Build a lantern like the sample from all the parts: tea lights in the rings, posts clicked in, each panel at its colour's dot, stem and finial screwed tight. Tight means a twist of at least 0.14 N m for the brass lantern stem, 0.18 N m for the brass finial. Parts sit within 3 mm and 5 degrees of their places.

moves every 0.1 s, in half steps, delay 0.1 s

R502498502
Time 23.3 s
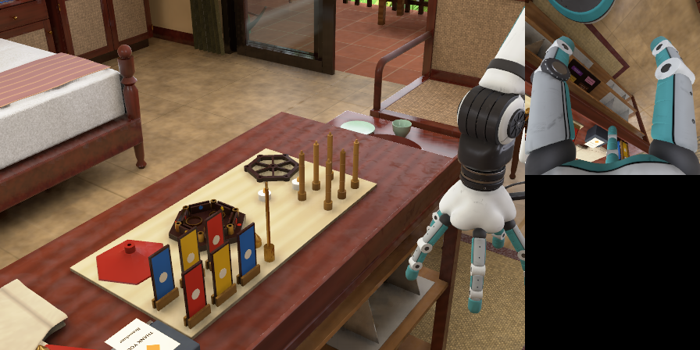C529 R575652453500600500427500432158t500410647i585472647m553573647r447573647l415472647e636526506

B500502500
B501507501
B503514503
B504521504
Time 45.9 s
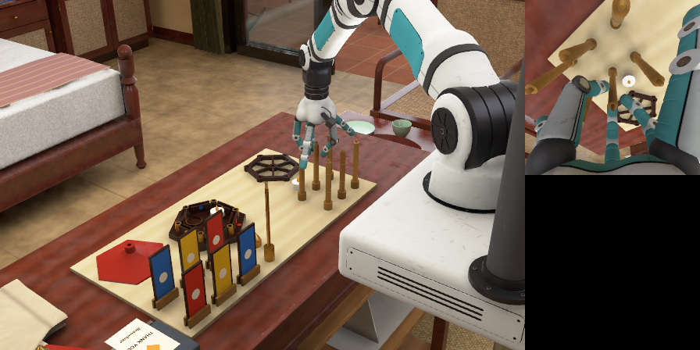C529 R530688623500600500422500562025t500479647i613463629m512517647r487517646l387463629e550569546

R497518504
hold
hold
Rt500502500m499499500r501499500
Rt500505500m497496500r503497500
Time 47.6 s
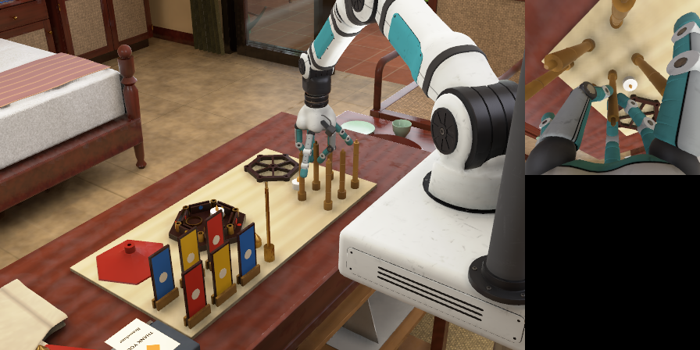C529 R530692623500600500422500562008t500488646i607466634m507510647r493509646l394466635e550571547

Ri494502504l506502505
R500502502i494502504l506501504
R500492502i493502504l503501502
R497480504i493502504
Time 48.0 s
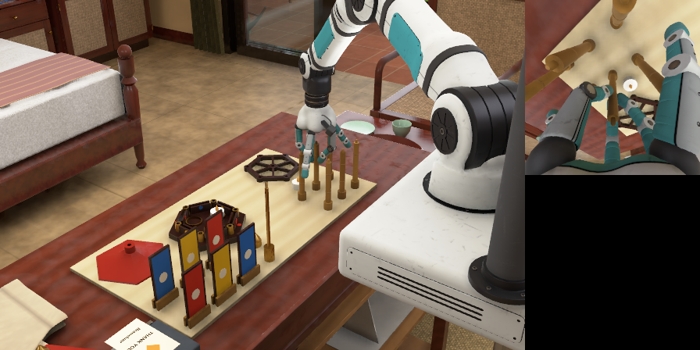C529 R530692623500600500422500562008t500488646i599468640m507510647r493509646l401468640e550571547

R495468503i493502504l501501501
R495460503i493502504l502501501
R491444502
R484428497m491486490l500499500
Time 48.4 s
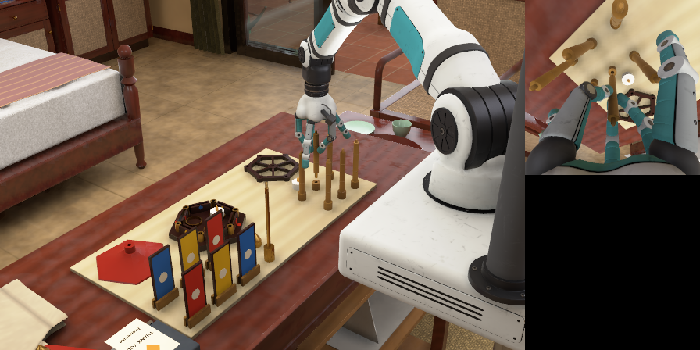C529 R530681623500600500422500562008t500488646i590471645m507510647r493509646l403469642e550564545

R467420492l502500501
R450424485
R429448477l500501500
R412472470l501500500
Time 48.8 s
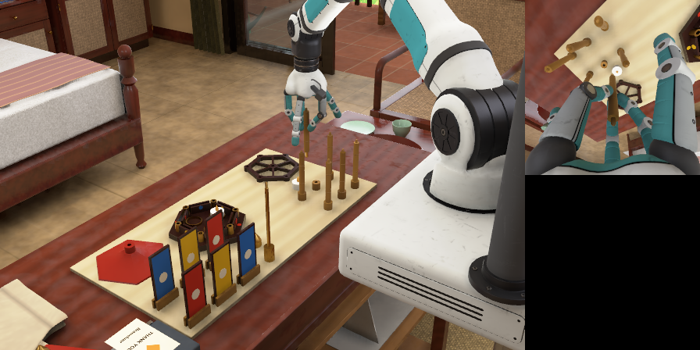C529 R522666620500600500422500562008t500488646i589471645m507510647r493509646l405469643e549556540

R404496468l501500500
R404514468
R406528468l503501502
R408534469l504502502
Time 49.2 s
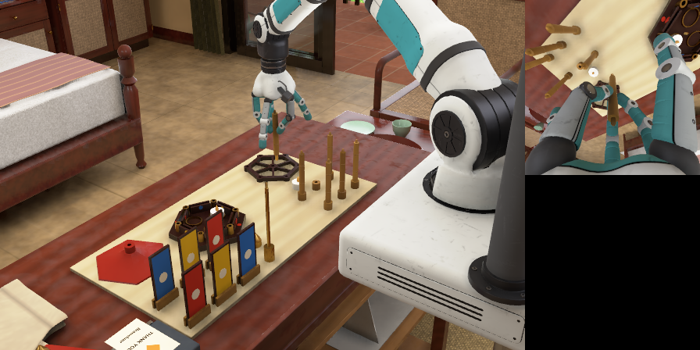C529 R499666611500600500422500562008t500488646i589471645m507510647r493509646l406469643e537557535

R410538469
R410540469
R410544469l502500501
R412544471
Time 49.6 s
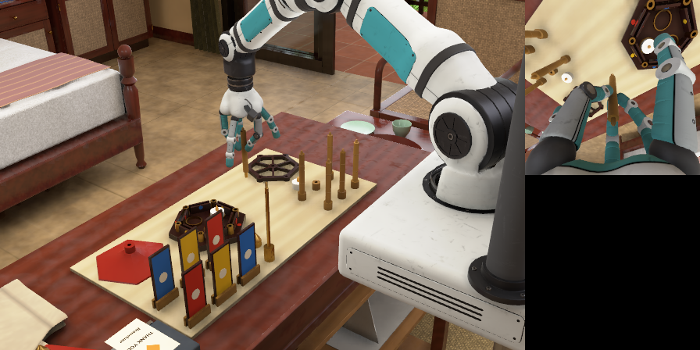C529 R480675603500600500422500562008t500488646i589471645m507510647r493509646l410471645e527564533

R419538475500500502500
R431532479r509489491
R450522487
R467514494
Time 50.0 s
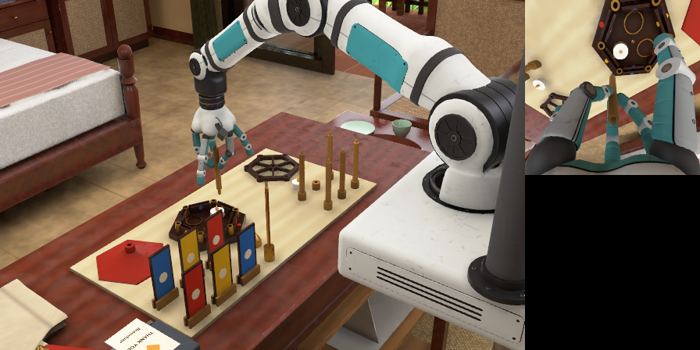C529 R466681598500600500422500562008t500488646i589471645m507510647r493509646l411471645e521571532

R484508501
R493506503
hold
hold
hold
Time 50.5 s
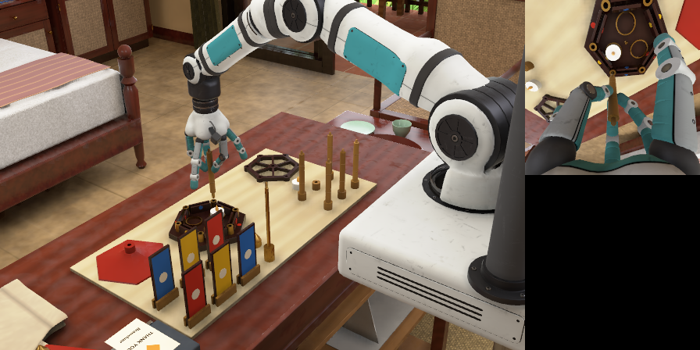C529 R464682597499600500422500562008t500488646i589471645m507510647r493509646l411471645e519573531

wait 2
R495504503498502500500
R495506503
R495506503496500501500
R497506504
R497510506
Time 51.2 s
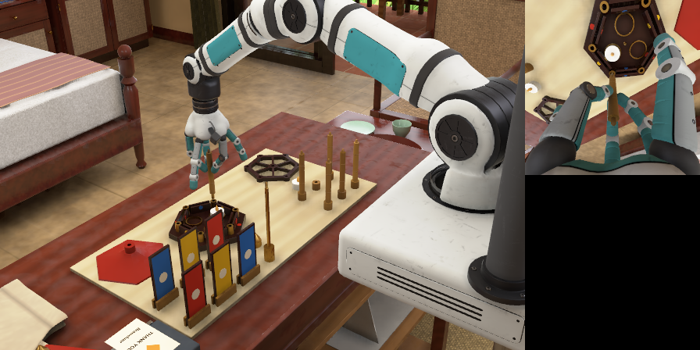C529 R464682597499600498422500563008t500488646i589471645m507510647r493509646l411471645e519574532

R497514506
R497516506
R497516504
R495512503
